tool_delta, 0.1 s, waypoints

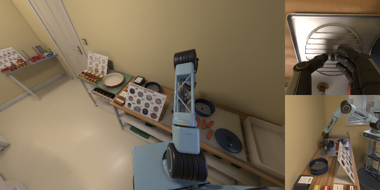R 472 900 708, 0 100 -1, 87 0 -50, 26, tips 0 -26 175, 30 23 178, 0 23 178, -30 23 178. Base. Camera 933, 0 74 67, 100 0 0

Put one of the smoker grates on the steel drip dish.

R500500500500500500497t500502500i500497500m500497500r500497500 B501500500
